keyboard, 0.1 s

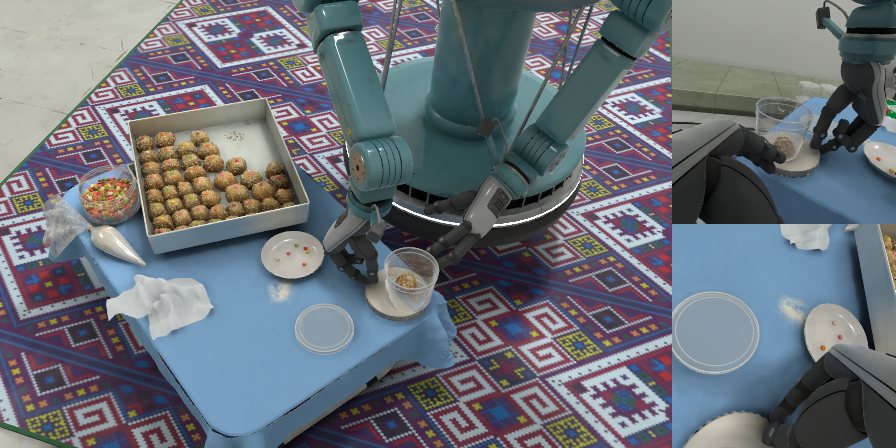R 61 827 688, 43 89 -17, -83 46 31, 0, tips 15 38 124, 16 56 125, 6 44 71. L 166 813 768, -77 63 10, 12 0 99, 95, tips 15 8 124, 21 -102 125, 4 -102 126. Camera 851, 1 72 70, 100 -2 0

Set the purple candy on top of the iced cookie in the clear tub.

R> r2 L> x1
